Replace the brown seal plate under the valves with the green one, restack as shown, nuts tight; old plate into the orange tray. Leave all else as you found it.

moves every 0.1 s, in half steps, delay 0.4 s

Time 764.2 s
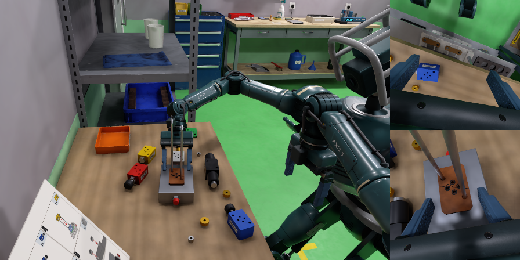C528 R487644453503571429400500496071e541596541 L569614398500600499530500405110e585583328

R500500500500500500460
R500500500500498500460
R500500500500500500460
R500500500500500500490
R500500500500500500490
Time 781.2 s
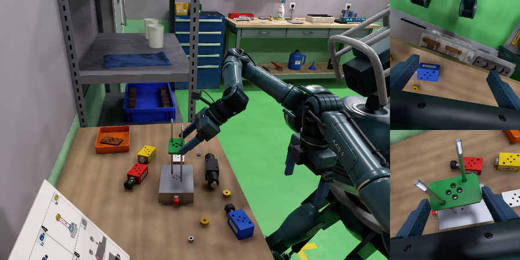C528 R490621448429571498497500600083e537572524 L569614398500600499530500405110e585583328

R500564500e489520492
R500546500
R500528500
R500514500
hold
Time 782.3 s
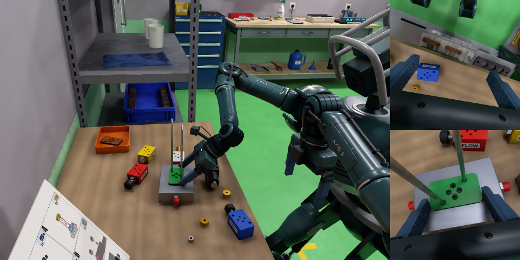C528 R489644448429570498497500600083e532582521 L569614398500600499530500405110e585583328

hold
hold
hold
hold
Re498514502
R500500498e494538509
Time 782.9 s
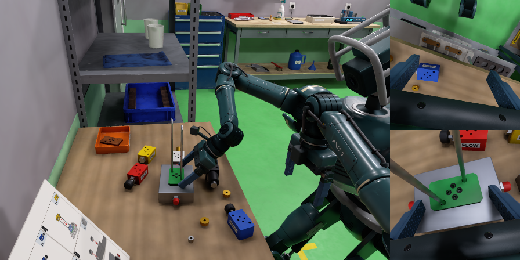C528 R489644448429570498497501600103e532583521 L569614398500600499530500405110e585583328

Re494554511
Re496560513
Re498562514
Re499560508
R498500500e501560506 Le500500500
R498498500e502556502
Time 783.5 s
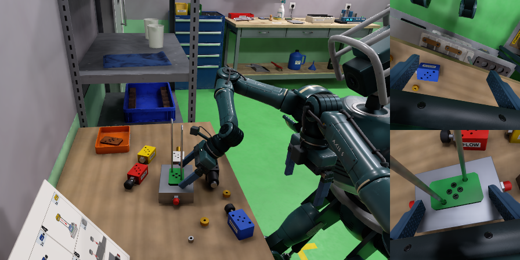C528 R490644448429571498497500600103e531592523 L569614398500600500530500405110e585583328

Re504558503
Re504556499
hold
hold
hold
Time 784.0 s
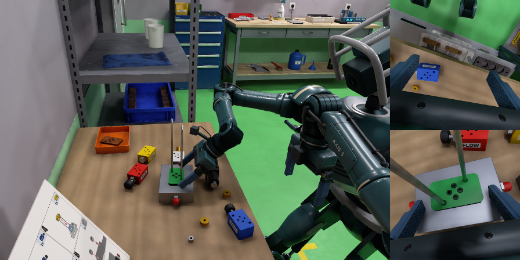C528 R489644448430571498497500600103e531608525 L569614398500600500530500405110e585583328

hold
R516484499500496502500
R533468499500490502500
R535466496499478504500
R528474490499468504500
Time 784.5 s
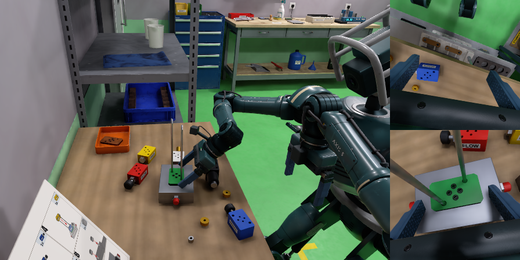C528 R489644448430571498497500600103e531612525 L569614398500600499530500405110e585583328

R527482486499464504500
R529484485499464504500
R529486483499464506500
R530488481497464506500
R530492477497464504500
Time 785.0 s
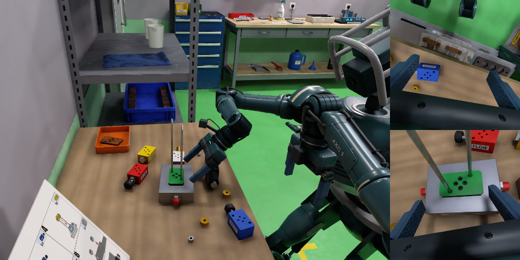C528 R497637446429569482476500597103e534609531 L569614398500600500530500405110e585583328

R531494475497464504465
R529496474497464504500
R527498474495464503500
R529500472495462503500
R529500472495464503500
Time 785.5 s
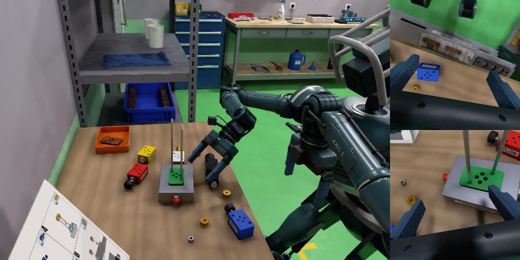C528 R506634440438565456442500582097e539609538 L569614398500600500530500405110e585583328

R527500470495464503500
R527504470495464503500
R527506472496462501500
R525506472496462501500
R525504472495464503500
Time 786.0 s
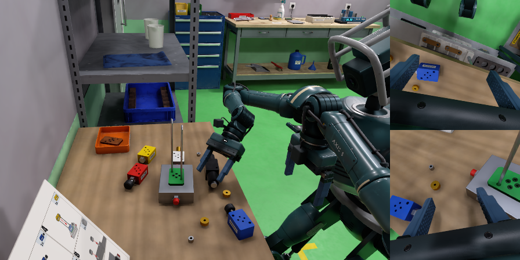C528 R513634433452561437420500561068e542610542 L569614398500600500530500405110e585583328

R525506470495464503500e495496495
R525506472496464501500
R523506471494464501500
R523506471494464501500
R523508471496464501500
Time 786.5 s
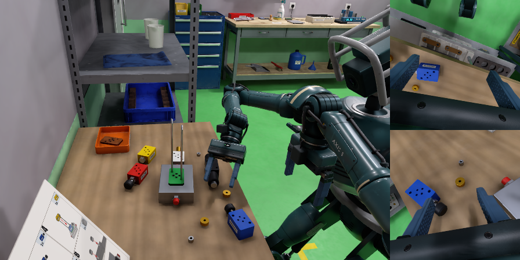C528 R520636425478558421404500527068e542610542 L569614398500600499530500405110e585583328

R523508473496464501500
R521508473494464499500
R521508473494464499500
R521506473496464501500
R520508475496466501500
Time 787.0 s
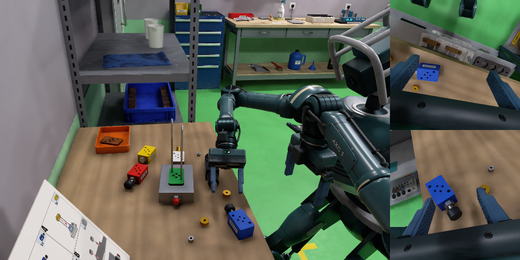C528 R526638417505554416400500494068e539612538 L569614398500600499530500405110e585583328

R518506477496468499500
R511504486496480499500
hold
R500500502500500500500
hold
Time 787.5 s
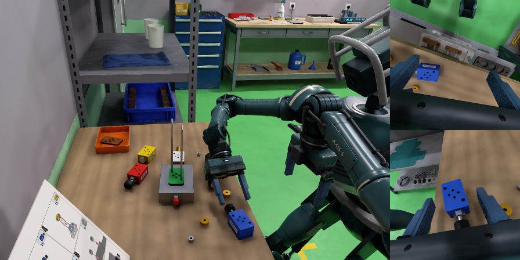C528 R532639410532550419407500463068e534619528 L569614398500600499530500405110e585583328

R500504498
R506524491
R509546481
R510558475
R510558475e496518477
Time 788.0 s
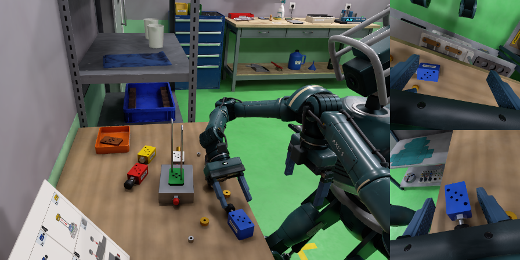C528 R532640410532550420407500462068e534620526 L569614398500600499530500405110e585583328

R509544481e497514481
R506530487
R503516494502500500500
hold
hold
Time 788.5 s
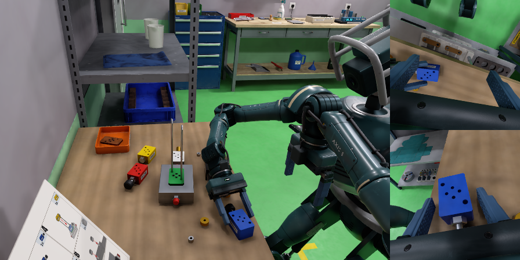C528 R534653404533550420407500462068e534625522 L569614398500600499530500405110e585583328

R500500500500500500460
R500500500500500500460
R500500500500500500460
R500500500500500500460
R500500500500500500460
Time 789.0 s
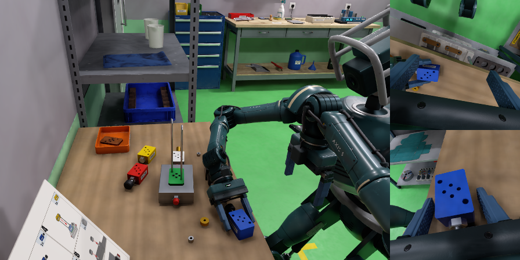C528 R535655404533550420407500462059e534626521 L569614398500600499530500405110e585583328

R500500500500500500490
R500500500500500498490
R500500500500500498490
hold
hold
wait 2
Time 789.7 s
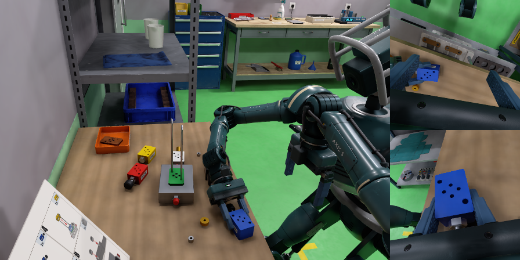C528 R535655404533550420407500462046e534626521 L569614398500600499530500405110e585583328

R500480500
R497456504500502500500
R487424516498506502500
R476406535498510500500
R467406551498512500500
R464412557498512500500
R461418562498512500500
R461422564498512500500
R458424568498514500500
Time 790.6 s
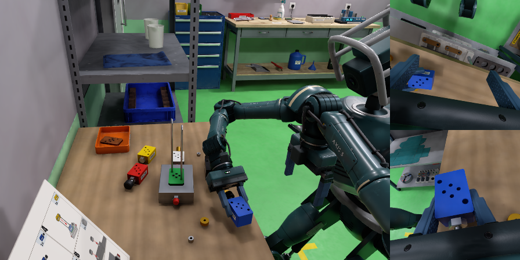C528 R531640409529551419406501467046e534618528 L569614398500600500530500405110e585583328

R456424568498514500500
R456426568500512500500e526466539
R456424570500512500500
R456424570498512502500
R456424570498514502500
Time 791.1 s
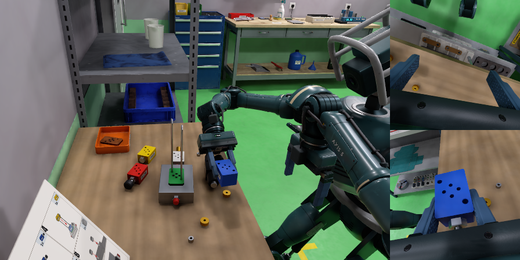C528 R520618428518550416402501480046e541609541 L569614398500600500530500405110e585583328

R456424570498514500500
R456422568498512500500
R461428562498512500500
R467438551498510500500
R481458531
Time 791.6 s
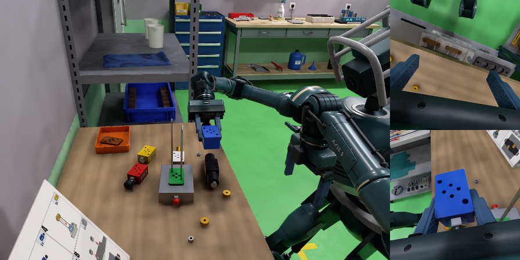C528 R510601445509551414401500490046e547603548 L569614398500600500530500405110e585583328

R492482511500502502500
hold
hold
R474482484
R447472467
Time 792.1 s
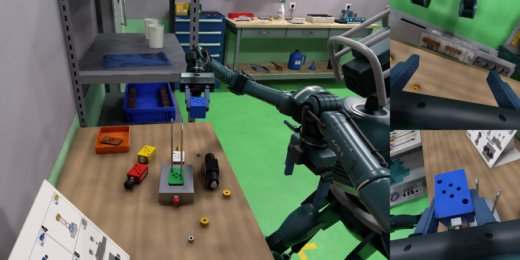C528 R503588457503551414400501497046e548599549 L569614398500600499530499405110e585583328

R433480454498500500500e451484441
R436500457e462490449
R458512473498500502500
R480520488
R496518499
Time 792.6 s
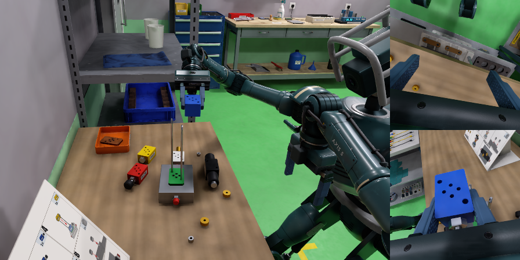C528 R493585451503551414400501497046e540597540 L569614398500600499530499405110e585583328

R502514502498500500500
R502508502
R502506500
R502508500
R502508502
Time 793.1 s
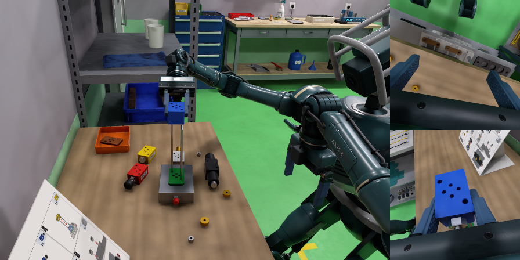C528 R487590447503550414400500497046e537599536 L569614398500600499530499405110e585583328

hold
hold
hold
hold
hold
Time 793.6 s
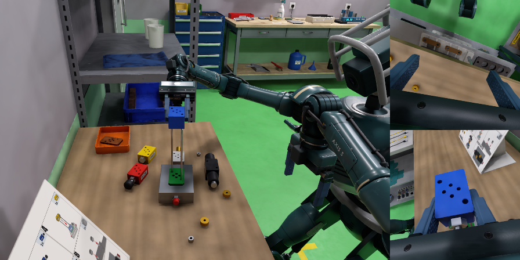C528 R487593447503550414400500497046e538600537 L569614398500600499530500405110e585583328

R502492500
hold
R502494500
hold
hold
R502526500
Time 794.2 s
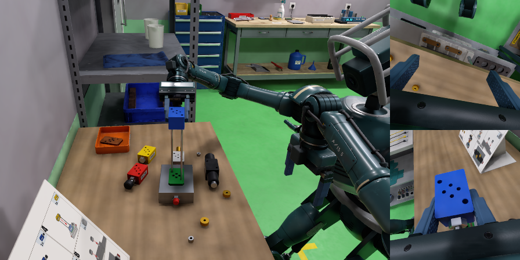C528 R487593447503550414400500497046e538600537 L569614398500600499530499405110e585583328

R502558500
R502582500
R502584500
R502582500
R502586500
R502584500e509526508
R502584500e507522505
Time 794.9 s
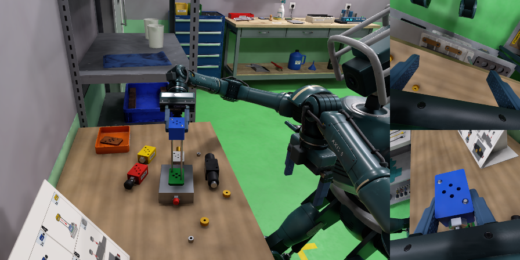C528 R487606447503550413400500497046e540606540 L569614398500600499530499405110e585583328

R502582500
R502574500
R502554500
R502530500
R502510500
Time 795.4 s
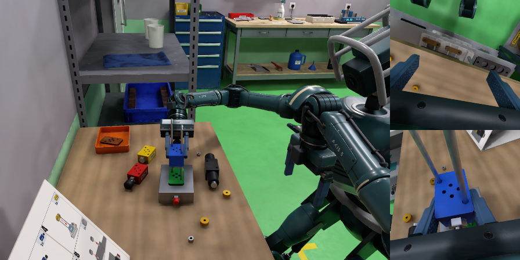C528 R487633447503550413400500497046e543614542 L569614398500600499530500405110e585583328

hold
hold
R502498500
R500498498500498500522
hold
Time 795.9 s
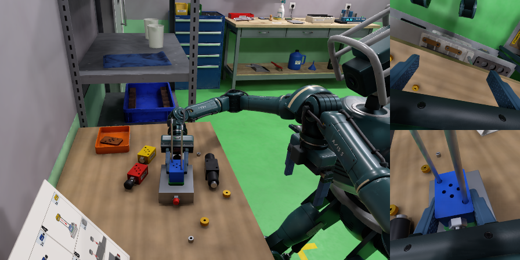C528 R487641447502550413400500497046e544617542 L569614398500600499530500405110e585583328

R502498500500500498500
hold
hold
R500502500
R499498504
R498478524500502500500
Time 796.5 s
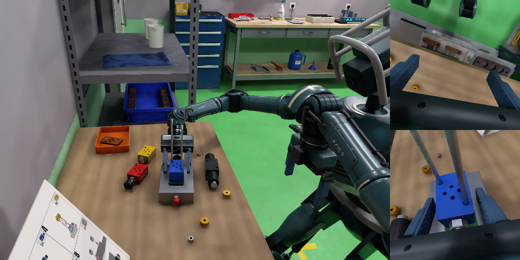C528 R487641447503550413400500497068e544617542 L569614398500600499530500405110e585583328

R494456550500506500500
R488442573500512500500
R482444586500516500500
R466458596500518500500
R454480596500518500500
R440506591500518500500
